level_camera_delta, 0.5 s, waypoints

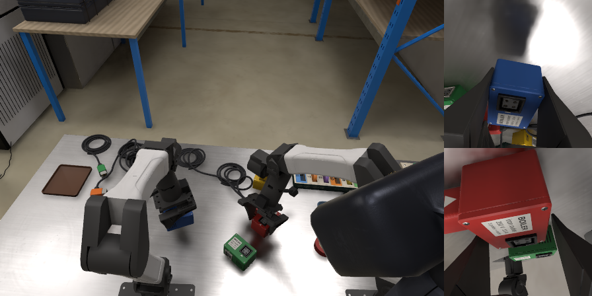R 134 786 504, -35 84 -41, 73 -2 -68, 75. L -149 726 484, 17 98 4, -34 2 94, 55. Camera 817, 1 68 73, 100 -2 0

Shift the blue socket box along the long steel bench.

R500500500500500500500 L561534542500537500490
